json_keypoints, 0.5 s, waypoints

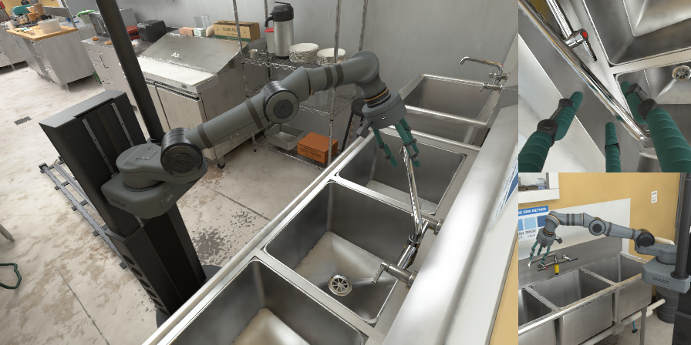R 748 378 1092, 53 3 -85, -84 -14 -52, 64. Base. Camera 740 -394 1617, -44 65 -62, 87 49 -11
{"arm": {"points": [684.5, 374.0, 1194.3, 782.8, 383.7, 1114.3, 712.5, 371.8, 1070.4]}, "base": [0.0, 0.0, 0.000]}

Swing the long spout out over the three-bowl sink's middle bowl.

{"arm": {"points": [710.0, 377.5, 1158.2, 790.4, 383.5, 1067.0, 756.6, 377.9, 1045.7]}, "base": [-0.7, 0.1, 0.000]}
